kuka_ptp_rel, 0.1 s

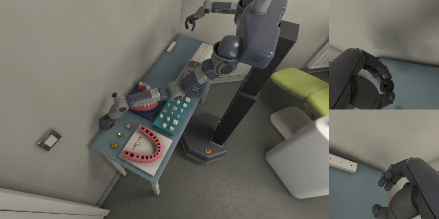R joints 88 72 -97 100 50 -55 37, 474 -420 173, 0 0 -100, 97 -26 0, 33, tips 15 23 124, 24 71 125, 6 71 125, -10 41 66, -21 39 59. L joints 29 48 25 46 -17 -54 -2, 562 599 86, 0 0 -100, -71 -71 0, 19, tips 15 -29 124, 24 -63 125, 6 -64 125, -10 -42 56, -22 -42 51. Torso joints 712. Base. Camera 45 872 1025, 25 -48 -84, -89 -46 0

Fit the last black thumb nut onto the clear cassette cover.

R: GRIP(32.5)
L: PTP_REL {A1 -0.21, A2 0.43, A3 -0.12, A4 1.47, A5 0.00, A6 -1.85, A7 -0.15}
L: GRIP(4.6)
